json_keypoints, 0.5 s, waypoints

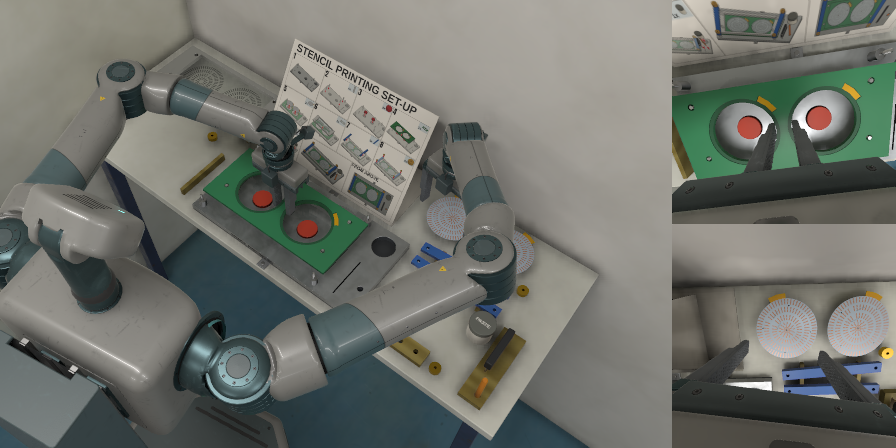R 711 -364 74, 1 0 -100, -36 -93 0, 128. L 564 -8 61, 1 0 -100, -19 -98 -1, 30. Base. Camera -203 -545 1339, 50 26 -83, 46 -89 0
{"right": {"points": [709.9, -364.2, 194.1, 737.1, -295.4, 74.2, 684.3, -433.3, 74.1]}, "left": {"points": [562.9, -8.1, 180.7, 559.1, -32.0, 60.6, 568.5, 16.9, 60.9]}, "base": [0.0, 0.0, 0.000]}

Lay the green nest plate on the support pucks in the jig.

{"right": {"points": [709.8, -364.2, 194.2, 737.0, -295.3, 74.2, 684.1, -433.5, 74.2]}, "left": {"points": [563.6, -7.8, 167.6, 559.8, -27.8, 47.6, 567.6, 12.6, 47.7]}, "base": [-0.3, -0.5, 0.000]}
